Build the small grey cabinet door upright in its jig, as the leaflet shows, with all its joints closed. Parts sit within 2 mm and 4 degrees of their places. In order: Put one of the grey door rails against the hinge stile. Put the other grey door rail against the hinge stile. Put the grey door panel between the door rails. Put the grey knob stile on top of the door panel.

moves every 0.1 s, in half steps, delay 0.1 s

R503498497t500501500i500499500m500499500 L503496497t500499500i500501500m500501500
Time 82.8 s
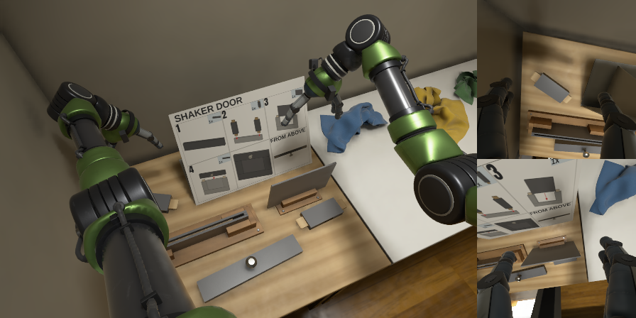C555 R551650391497600502596502527126t500425646i512574647m488574647e594610313 L429674376500600501589500546126t500575645i512426647m488426647e461601296

Rt500509500i500491500m500491500 L506504493501496502500t500491500i500509500m500509500
Rt500512500i500488500m500488500 L510512487502488504500t500488500i500512500m500512500
Rt500511500i500489500m500489500 L514528477505478507500t500489500i500511500m500511500
Rt500510499i500490499m500490499 L517538469506468508500t500489500i500511500m500511500
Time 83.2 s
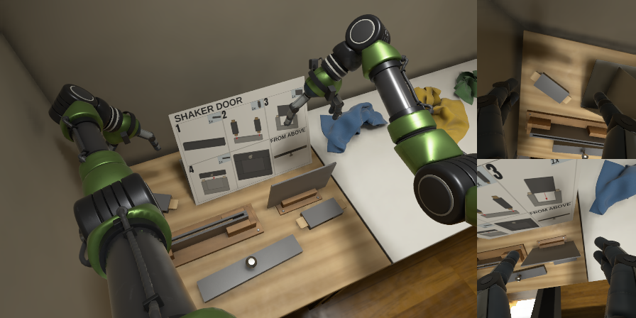C555 R551650391497600502596502527112t500435646i512564647m488564647e594610313 L429675375498600501587501549113t500566646i512436647m488436647e462603295

Rt500511500i500489500m500489500 L517548462506462508500t500489500i500511500m500511500
Rt500511500i500489500m500489500 L514550461506458508500t500489500i500511500m500511500
Rt500512500i500488500m500488500 L512548462508456508500t500497500i500502500m500502500
Rt500511500i500489500m500489500 L508546464508454508500t500484500i500512500m500512500
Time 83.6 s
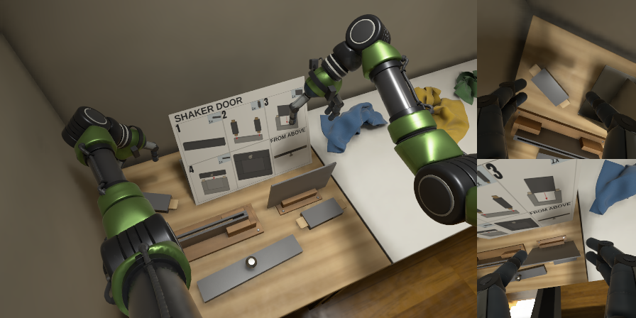C555 R551650391497600502596502527088t500447646i512552647m488552647e594610313 L431683370493600503574503567089t500553646i512448647m488448647e469615285

Rt500511500i500489500m500489500 L508542468507454506500t500498500i500501500m500501500
Rt500511500i500488500m500488500 L507540471505454507500t500485499i500512500m500512500
Rt500512500i500488500m500488500 L506538473504454505500t500504500i500498500m500498500
Rt500512500i500488500m500488500 L505536476505454507500
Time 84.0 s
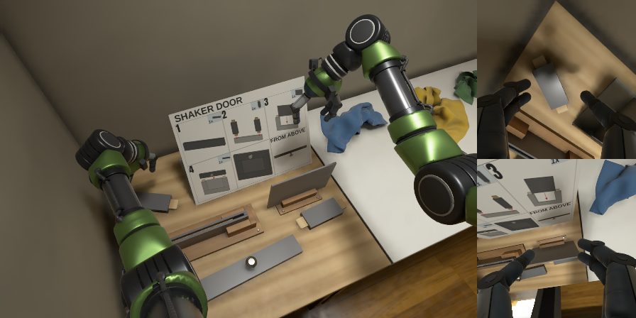C555 R551650391497600502596502527062t500460646i512538647m488538647e594610313 L432691365489599504554502584072t500544646i512455647m488455647e475624276

Rt500505500i500497500m500497500 L504534479504454505500t500507500
Rt500510498i500492499m500492499 L503534481504456505500
Rt500504500i500496500m500496500 L502532484504458505500
Rt500511497i500491498m500491498 L501528487504464505500
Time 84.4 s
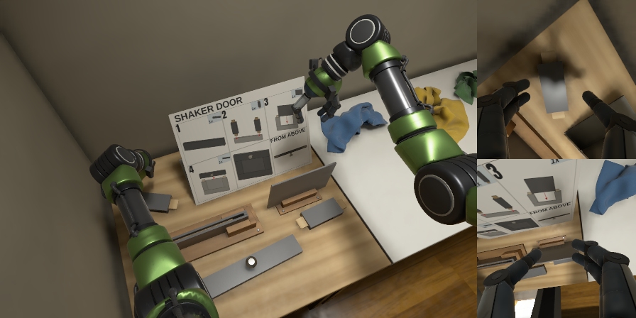C555 R551650391497600502596502527042t500471645i512530647m488530647e594610313 L432697362486599503530501595081t500550646i512451647m488451647e480628271

Rt500521493i500483495m500483495 L501522491504470505500
Rt500506499i500495499m500495499 L502514495502478504500
Rt500494502i500503501m500503501 L503510497501484502500
L501506497501490502500
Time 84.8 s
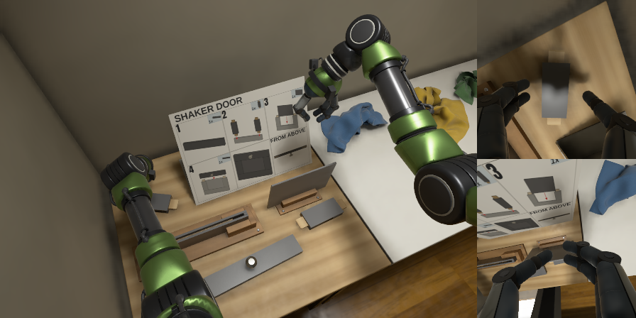C555 R551650391497600502596502527017t500484642i512518644m488518644e594610313 L432701361483599502514500599082t500550646i512451647m488451647e482630268

Ri500506502m500506502 L501504497501494502500
L501502497
L501500497500498500500
hold
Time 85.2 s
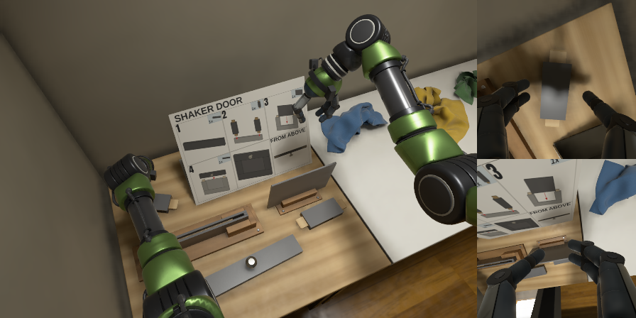C555 R551650391497600502596502527035t500473645i512526647m488526647e594610313 L432702360483598502510500600082t500550646i512451647m488451647e483630268

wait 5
R503498497 L503496497
R505496496 L505494496
hold
hold
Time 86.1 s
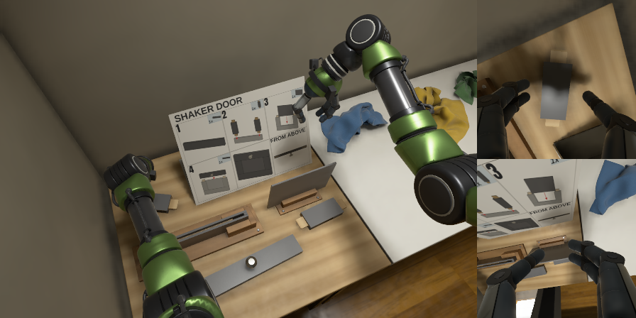C555 R551650391497600502596502527036t500473645i512526647m488526647e594610313 L432702360483598501510500600082t500550646i512451647m488451647e483630268

hold
L499502498
L496520500t500496500i500504500m500504500
L492540501
L492552501t500496500
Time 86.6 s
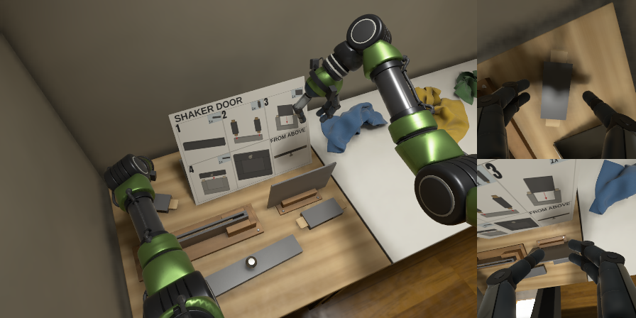C555 R552650391497600502596502527036t500473645i512526647m488526647e594610313 L432702360483598501510500600081t500549646i512451647m488451647e483630268

L491552499t500496500i500504500m500504500
L493540499t500496500i500504500m500504500
L497526497t500495500i500504500m500504500
L499512498t500495500i500504500m500504500
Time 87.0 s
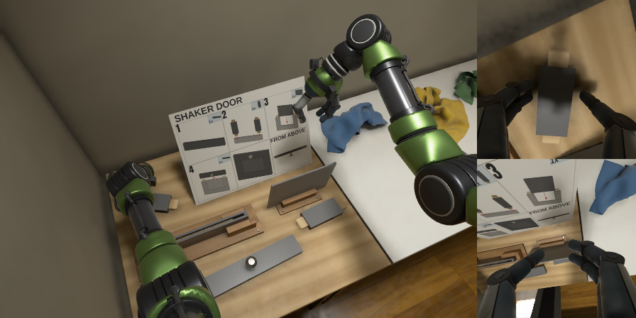C555 R551650391497600502596502527036t500473645i512526647m488526647e594610313 L430711361483599501509500600071t500544646i512456647m488456647e480628272

Lt500495500i500505500m500505500
Lt500495500i500505500m500505500
Lt500495500i500505500m500505500
Lt500495500i500505500m500505500
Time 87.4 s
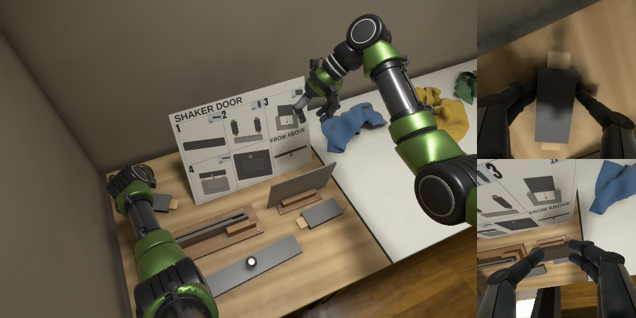C555 R552650391497600502596502527036t500473645i512526647m488526647e594610313 L429713361483598501510500600061t500539646i512461647m488460647e479627273

Lt500495500i500505500m500505500
Lt500495500i500506500m500505500
Lt500499500i500501500m500505500
Lm500505500
Lt500493498i500505499m500505499
Lt500479494i500516496m500514497
Lt500467488i500526493m500524494
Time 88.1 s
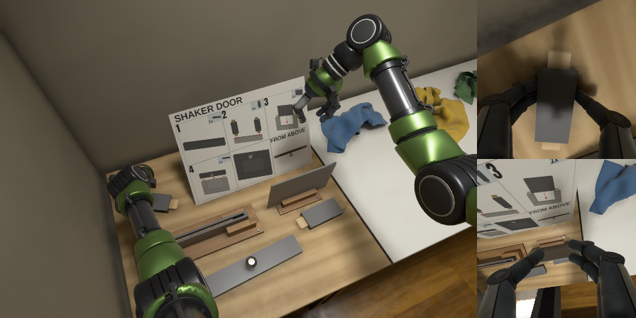C555 R551650391497600502596502527036t500473645i512526647m488526647e594610313 L430713361483598501510500600052t500534646i512465647m488465647e479627273

L504492498t500465486i500529491m500527492
L504480498m500528492
L502470499502502504500t500467487i500530491
L500462500503504512500
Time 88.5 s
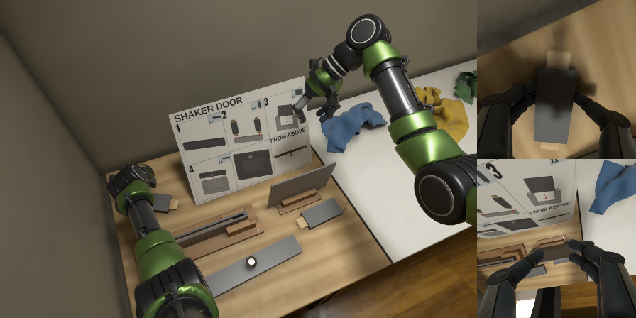C555 R551650391497600502596502527036t500473645i512526647m488526647e594610313 L430712361483599501510500600048t500531644i512465647m488466647e480627272

L504456500505508522500
L514450498506512530500
L526442495509516537500
L540436492513520540500
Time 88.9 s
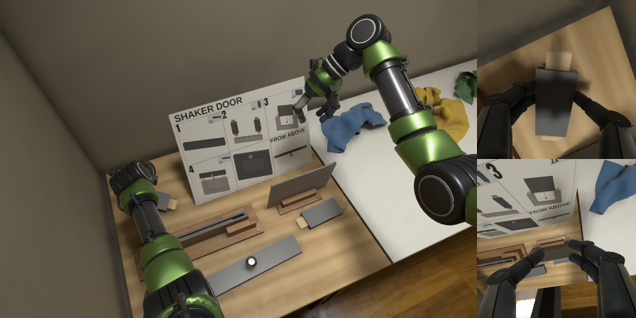C555 R551650391497600502596502527036t500473645i512526647m488526647e594610313 L430706361473596504513499599048t500531644i512466646m488466647e484630268

L549432488514522542500
L557430486516522541500
L561432485516522541500
L567432484517522540500
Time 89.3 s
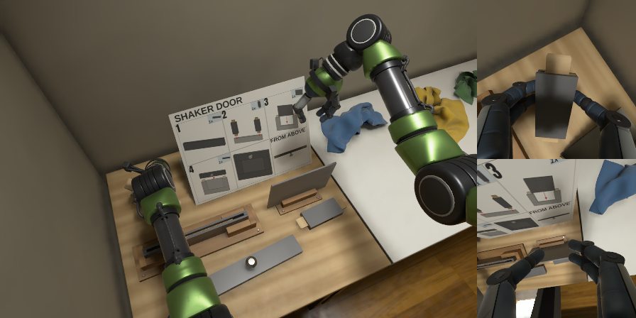C555 R552650391497600502596502527036t500473645i512526647m488526647e594610313 L436695360453587516526496597048t500531644i512466646m488466647e493636255

L571434483519524540500
L575436483520526537500
L579442481520526537500
L582446482520528537500
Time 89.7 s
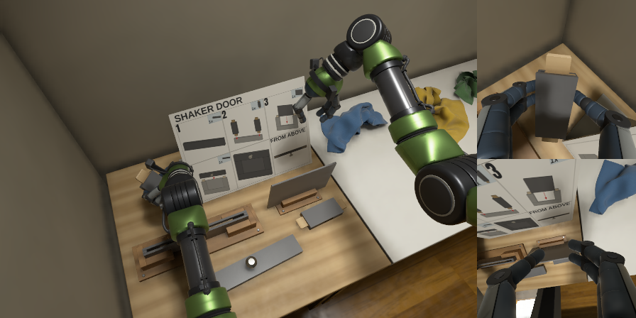C555 R552650391497600502596502527036t500473645i512526647m488526647e594610313 L447684358438572531539494592048t500531644i512466646m488466647e501638241

L585450481522528536500
L587454480523530534500
L591460478522530532500
L594466475524530531500
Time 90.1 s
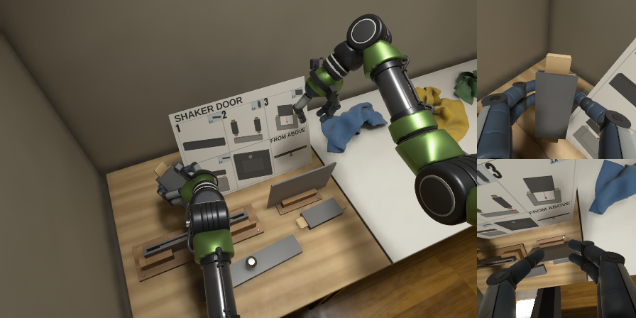C555 R552650391497600502596502527036t500473645i512526647m488526647e594610313 L461675356431553550555493583048t500531644i512466646m488466647e504639228

L596470474524530531500
L597476472525532528500
L590480472522530525500
L578486473520528522500
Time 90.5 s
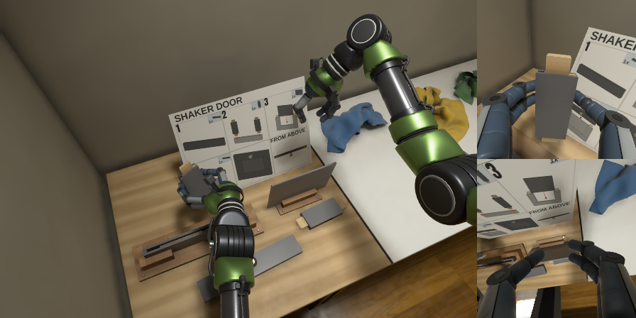C555 R552650391497600502596502527036t500473645i512526647m488526647e594610313 L476669352434533567570494572048t500531644i512466646m488466647e503637217

L566490476517524519500
L561494476518522516500
L567498469519524518500
L576500463521528519500
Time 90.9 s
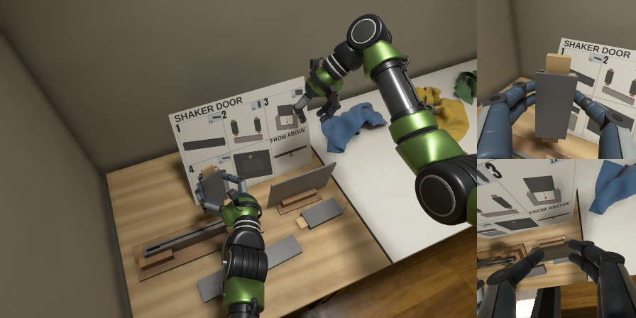C555 R552650391497600502596502527036t500473645i512526647m488526647e594610313 L488667349442518579580496560048t500531644i512466646m488466647e502636210

L572504460521530519500
L562506462520528517500
L546508470516522513500t500468488m500529491
L529506477510516509500
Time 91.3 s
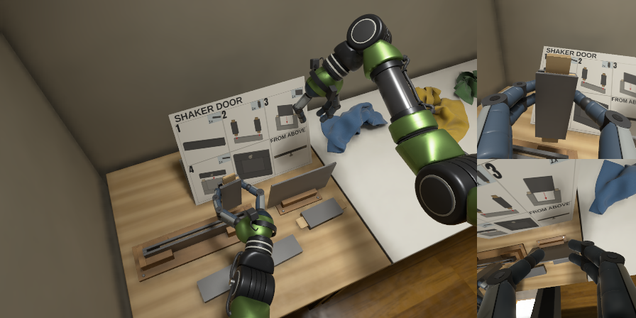C555 R552650391497600502596502527036t500473645i512526647m488526647e594610313 L500667343454503589589498546048t500531644i512466647m488466647e499634205

L517504484507510506500
L510504489504508505500
hold
hold
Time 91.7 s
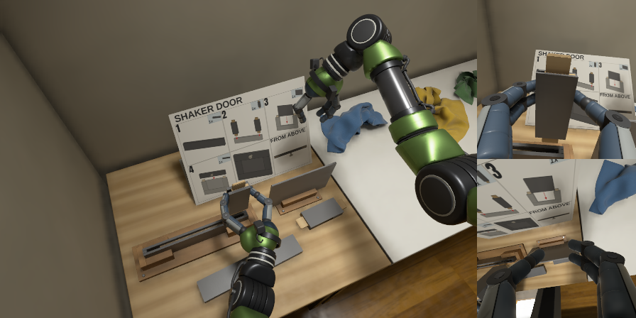C555 R552650391497600502596502527036t500473645i512526647m488526647e594610313 L504668340461496592592500539048t500531644i512466646m488466646e499634204

hold
hold
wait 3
L502504499498498496500
L503512501496496495500
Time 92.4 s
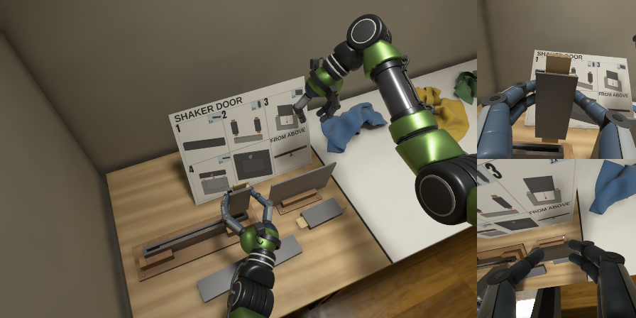C555 R552650391497600502596502527036t500473645i512526647m488526647e594610313 L504668340462496592592501538048t500531644i512466646m488466646e499634204

L503514503496496495500
L503514503496496495500
L503514501
L502518499
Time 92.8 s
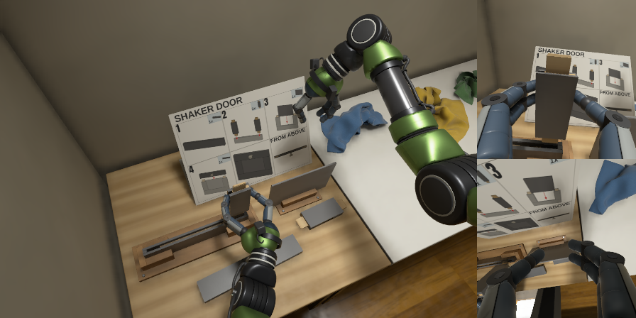C555 R552650391497600502596502527036t500473645i512526647m488526647e594610313 L504670341460499592592499540048t500531644i512466646m488466646e499634205

L499522498
L501526497
L501530497
L501530497
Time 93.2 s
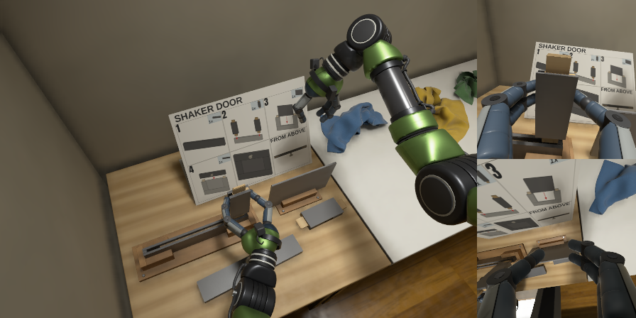C555 R552650391497600502596502527036t500473645i512526647m488526647e594610313 L504674341459500591591498541048t500531644i512466646m488466646e499635206

L502526499
L502522499
hold
L501506497
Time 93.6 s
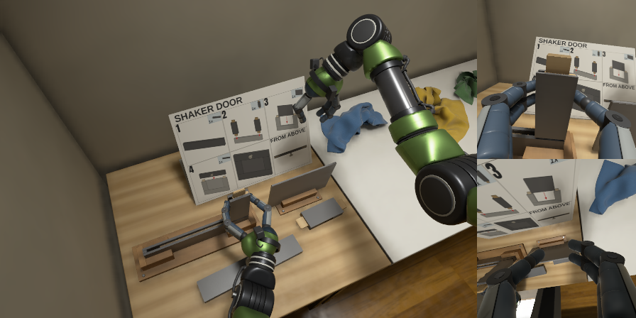C555 R552650391497600502596502527036t500473645i512526647m488526647e594610313 L504679341459499591591499541048t500531644i512466647m488466646e499635209

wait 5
L501500497t500483496i500515497m500515497
L501498497t500499500i500501500m500501500
Lt500501500i500499500m500499500
L501498497500500500500t500502500i500497500m500497500
L505498487t500503500i500497500m500497500
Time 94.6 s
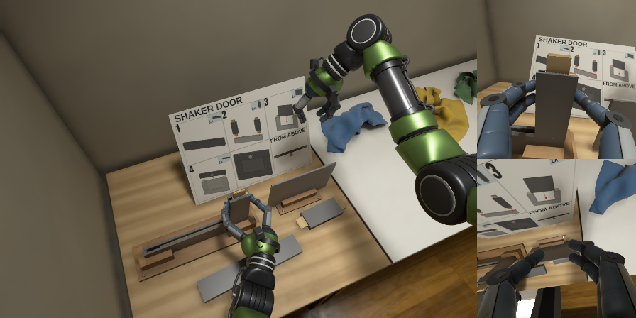C555 R552650391497600502596502527036t500473645i512526647m488526647e594610313 L504679341459500591591499541052t500533645i512464647m488464647e499635209

L511498476t500509500i500493500m500493500
L520498455500500504500t500518500i500486500m500486500
L529494442500502511500t500515501i500489500m500489500
L537484449500504526500t500509501m500493500
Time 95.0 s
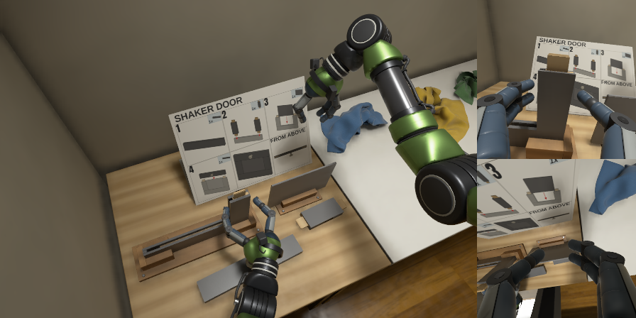C555 R552650391497600502596502527036t500473645i512526647m488526647e594610313 L506679336459499591591500541073t500545645i512455647m488455647e498635207

L540472467501508543500
L544462492502510556500
L545458509502512560500
L548460521503512562500
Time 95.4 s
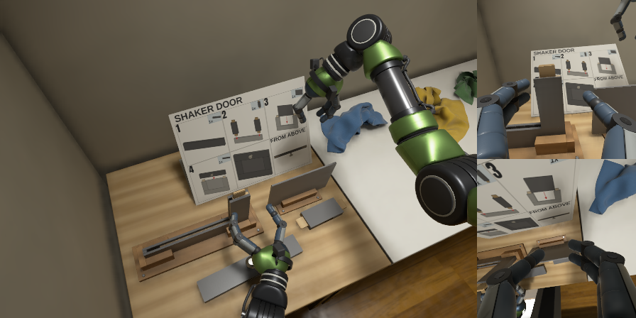C555 R552650391497600502596502527036t500473645i512526647m488526647e594610313 L513675332464490593590521537082t500550646i512451647m488451647e493633203

L552460525503514562500
L557464526503516562500
L561466526504516559500
L564472527506518559500
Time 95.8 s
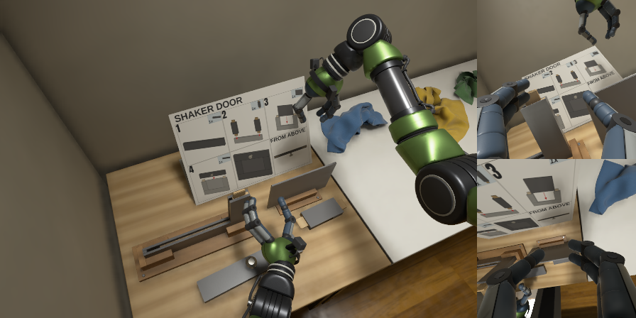C555 R552650391497600502596502527036t500473645i512526647m488526647e594610313 L521668336478478595580552531082t500550646i512451647m488451647e492633204

L569476529506518559500
L571480528506520560500
L573484528506520560500
L574490525508522560500
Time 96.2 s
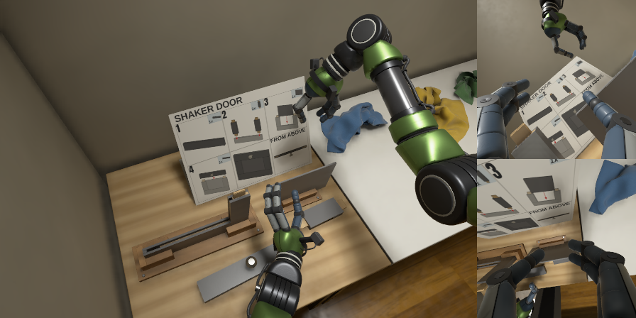C555 R552650391497600502596502527036t500473645i512526647m488526647e594610313 L532664341497470595561575525082t500550646i512451647m488451647e493635209

L574494525509522557500
L575500522509524557500
L577502521509524557500
L578508519507526558500
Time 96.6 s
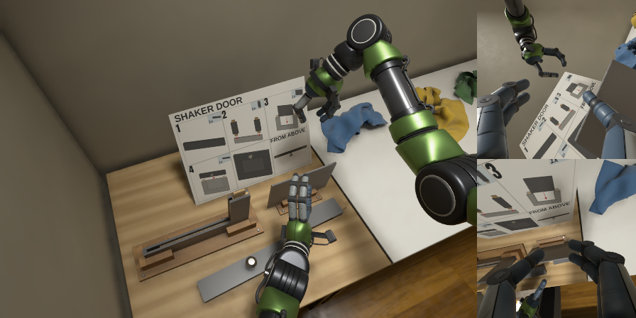C555 R552650391497600502596502527036t500473645i512526647m488526647e594610313 L545663346519468593536590524082t500550646i512451647m488451647e495636214

L574512516507526558500
L572516515509526557500
L567518515509526557500
L564522516511526556500
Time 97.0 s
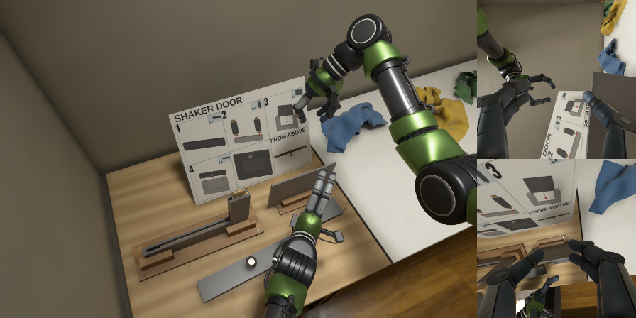C555 R552650391497600502596502527036t500473645i512526647m488526647e594610313 L557666349542474587508596525082t500550646i512451647m488451647e497638220

L558524514508526555500
L554528514508526555500
L551530513508526555500
L548532510509528557500
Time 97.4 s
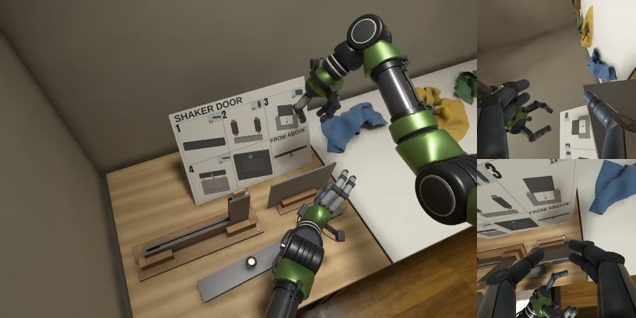C555 R552650391497600502596502527036t500473645i512526647m488526647e594610313 L567670352561486578482593531082t500550646i512451647m488451647e500638227

L545532509509528557500
L540534507507528556500
L536536508507528556500
L534536507507528556500
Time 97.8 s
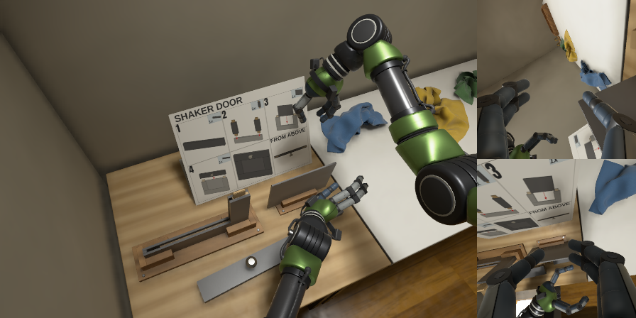C555 R552650391497600502596502527036t500473645i512526647m488526647e594610313 L575677353575504566459582541082t500550646i512451647m488451647e503639233

L528536505507528556500
L524534505506530554500
L519536505506530554500
L517534504506530554500
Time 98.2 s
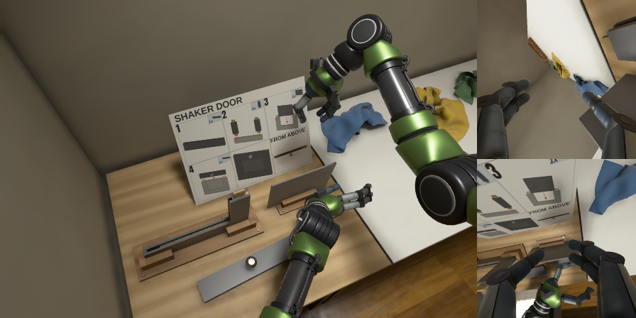C555 R552650391497600502596502527036t500473645i512526647m488526647e594610313 L580683354580527554443564552082t500550646i512451647m488451647e506639239

L514534503505530557500
L509532501505528557500
L507532501504528555500
L500530500502528556500
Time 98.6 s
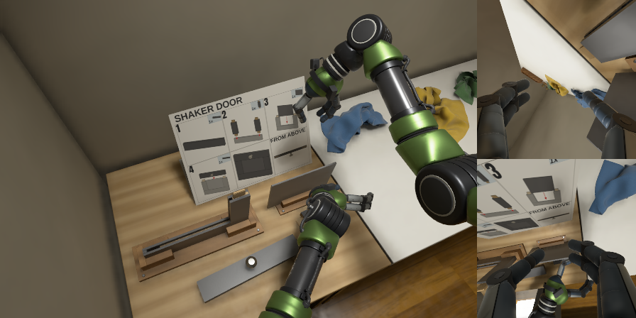C555 R552650391497600502596502527036t500473645i512526647m488526647e594610313 L582690355575551542436543564082t500550646i512451647m488451647e509638245

L498528501502530556500
L493526499500530556500
L491524499500530555500
L486522497498530555500
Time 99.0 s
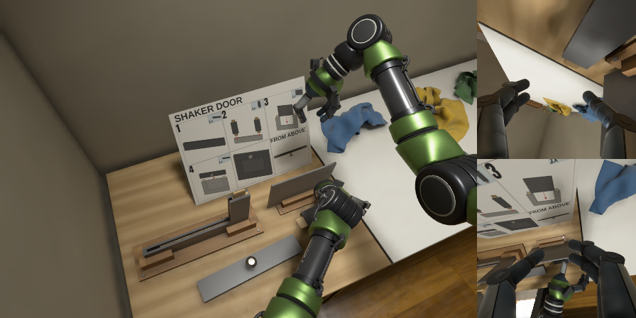C555 R552650391497600502596502527036t500473645i512526647m488526647e594610313 L581696355562572530438521575082t500550646i512451647m488451647e513637250

L483520496498530555500
L479518496497528554500
L476514495495526550500
L478510494496520541500
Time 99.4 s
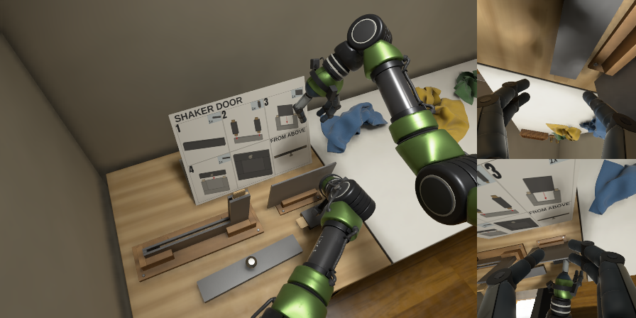C555 R552650391497600502596502527036t500473645i512526647m488526647e594610313 L578700354541589520447504585082t500550646i512451647m488451647e517635255

L482508494496516532500
L487506495499512522500
L489502496500508515500
L492500497499504509500
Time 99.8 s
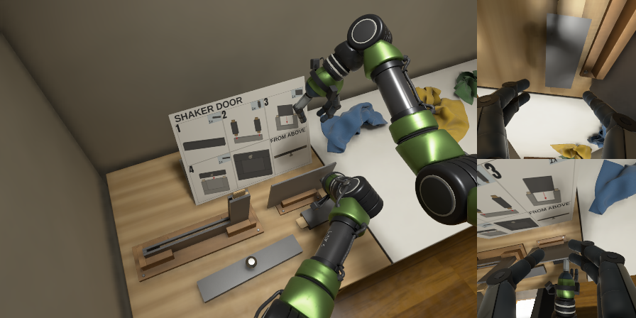C555 R552650391497600502596502527036t500473645i512526647m488526647e594610313 L575701354525595516456497590082t500550646i512451647m488451647e520634258

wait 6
L498500496
hold
hold
L502520504t500496500i500505500m500504500
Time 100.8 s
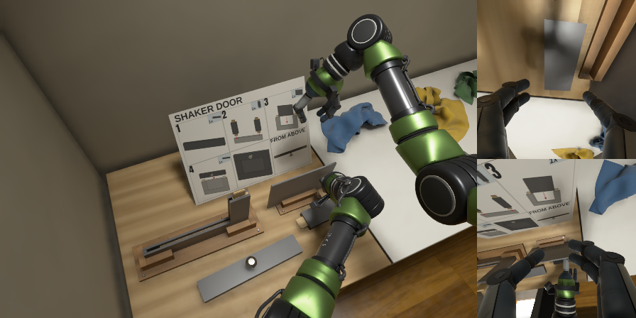C555 R552650391497600502596502527036t500473645i512526647m488526647e594610313 L574702353523596515457496590082t500550646i512451647m488451647e520634259

L503542507
L507556510m500504500
L508552509t500496500i500505500m500505500
L507540506t500496500i500505500
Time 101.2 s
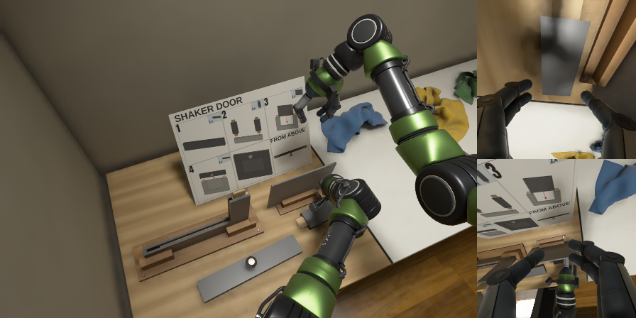C555 R552650391497600502596502527036t500473645i512526647m488526647e594610313 L574707355523596515457496590075t500547646i512455647m488454647e522633261

L506526504t500496500i500505500m500505500
Lt500495500i500505500m500505500
Lt500495500i500505500m500505500
Lt500495500i500505500m500505500
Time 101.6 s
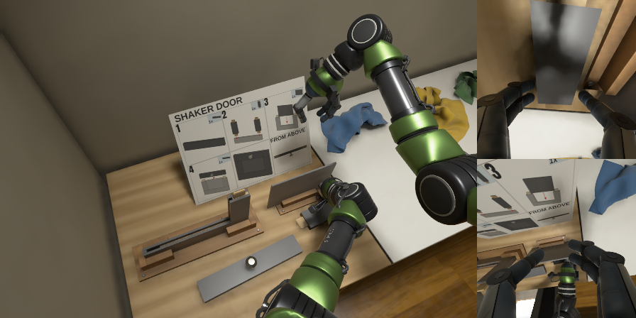C555 R552650391497600502596502527036t500473645i512526647m488526647e594610313 L576712356523596515457496590066t500542646i512460646m488459647e524631264

R499500498 Lt500495500i500505500m500505500
Lt500495500i500505500m500505500
L499502498502500499500t500495500m500505500
Lt500495500m500505500
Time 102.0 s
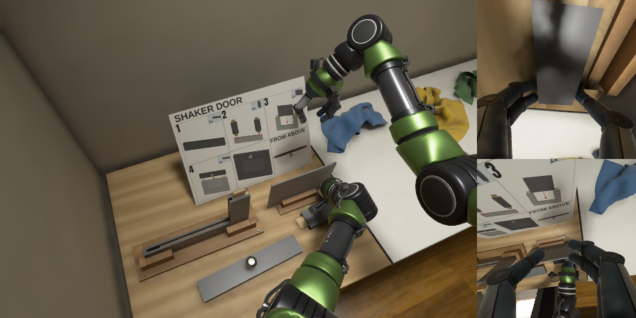C555 R552650391497600502596502527036t500473645i512526647m488526647e594610313 L576712356523596515457497590057t500536646i512461646m488465647e524631264

Lt500499499i500501500m500501499
Lt500486497i500510499m500511498
Lt500474491i500521496m500521494
Lt500466487i500528494m500529492
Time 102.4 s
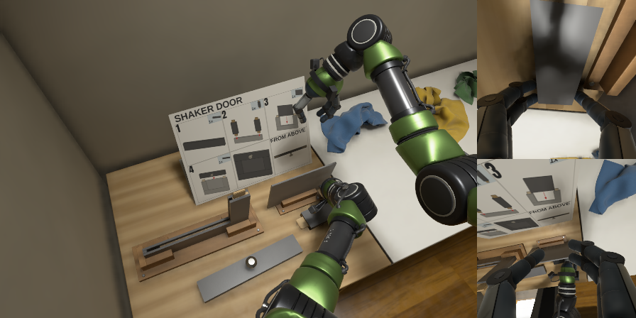C555 R552650391497600502596502527036t500473645i512526647m488526647e594610313 L576712356524596515457497590054t500534645i512462646m488466647e524631264

Li500524495m500530491
L497494499t500468487i500526494m500532490
L497482499t500469488
L497466497503496501500
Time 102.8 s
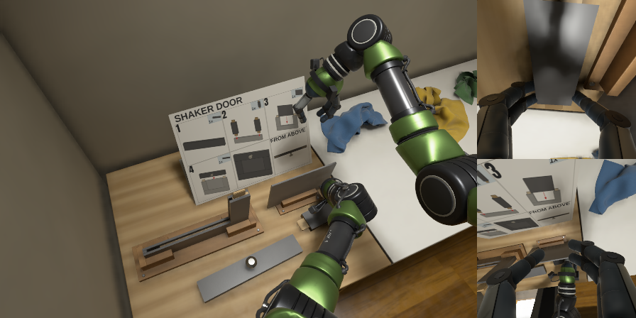C555 R552650391497600502596502527036t500473645i512526647m488526647e594610313 L576712356524596515457497590048t500531644i512465646m488465647e524631264

L492448492504490500500
L481430486510482498500
L465416478514472496500
L450408469520466496500
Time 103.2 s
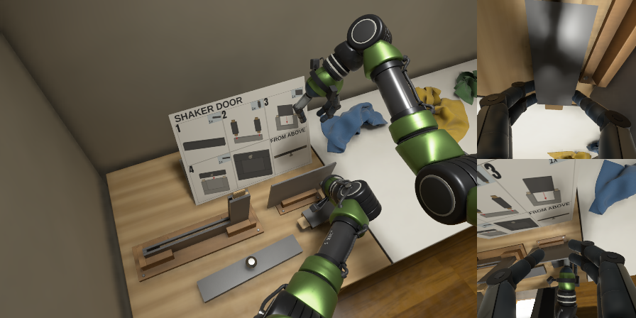C555 R552650391497600502596502527036t500473645i512526647m488526647e594610313 L574706355523596518452495588048t500531644i512465646m488466647e522633260

L437406464522460495500
L427410462524460494500
L422414460525458493500
L417420459526460495500
